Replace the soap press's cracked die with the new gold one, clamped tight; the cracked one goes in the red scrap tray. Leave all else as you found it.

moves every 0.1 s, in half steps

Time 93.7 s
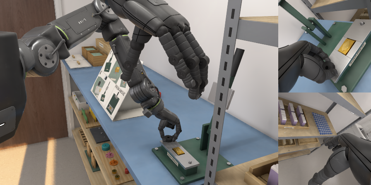C522 R507530326500600500589500455081t513490603i518589604m503590605r489590602l476588586e426478288 L527622441500600500400500499020t523480604i521447606m504447604r492465547l482465543e466519468

L492496498500608500500
L496498500500484500500t488470488
Lt487472488i496513495m500514494
hold
L498498508502476500500i496510496m500516493
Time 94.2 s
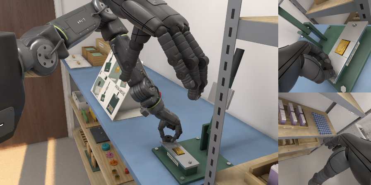C522 R506530325500600500589500455081t513490603i518589604m503590605r489590602l476588586e426478288 L527622440500600499400500501018t517478604i521451604m505444605r491464547l482465543e466519468

hold
L498500502500502500500
Lt491471487i498511495
hold
hold
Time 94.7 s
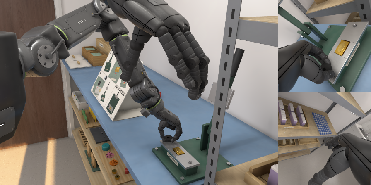C522 R507530326500600500589500455081t513490603i518589604m503590605r489590602l476588586e426478289 L527622439500600499400500501018t515479604i520452604m506444605r491464547l482465543e466519468

L496498510502498500500t495476491i499508497m499514494
L496498514502496500500t496491498i499503499m499505498
Lt500501500i500499500m500499500
L498496514t499501500i499499500
L498482512502498500500t499501500i499499500m500499500
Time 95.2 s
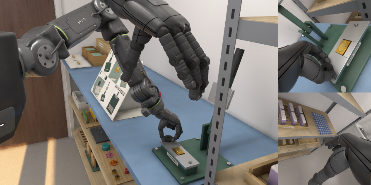C522 R507530326500600500589500455081t513490603i518589604m503590605r489590602l476588586e426478289 L527622440500600500400500500024t518481604i521448605m506442606r491464547l482465543e466519468

L498464510t498502500i499499500m500498500
L496440504t497503499i499496499m500495499r500500501l500500501
L490420496t496507499i500488499m500491499r500502503
L472412481t497512500i500482500m499487500r501502503l501502504
L453414469t498513501i500482501m499487501r501502504l500501503
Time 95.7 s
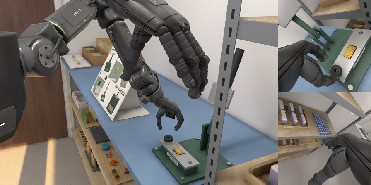C522 R507530326500600500589500455081t513490603i518589604m503590605r489590602l476588586e426478288 L525609440500600501400500499047t514492604i520432605m506431605r492466550l482466546e463508465

L441428461t499508500m499491500r500501505l501502503
L437444463t499503500r500500504l501501502
L445462469500500500500l501501502
L457474475
L472484483r500500501l500500501
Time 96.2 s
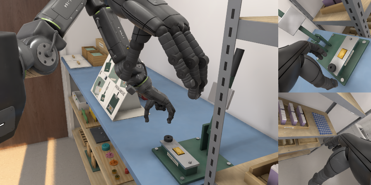C522 R506530326500600500589500455081t513490603i518589604m503590605r489590602l476588586e426478288 L515600434500600501400500499060t513497604i520425606m505425605r492466555l482468549e454498462

Ll500500501
hold
hold
hold
hold
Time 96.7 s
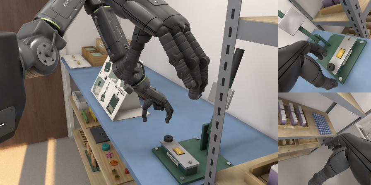C522 R507530326500600500589500455081t513490603i518589604m503590605r489590602l476588586e426478288 L514599433500600501400500499060t512497604i520425606m505425605r492466555l482468549e453497461

hold
hold
hold
hold
hold
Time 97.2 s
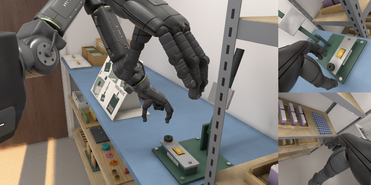C522 R507530326500600500589500455081t513490603i518589604m503590605r489590602l476588586e426478288 L514599433500600501400500499060t512497604i520425606m505425605r492466555l482468549e453497461

done
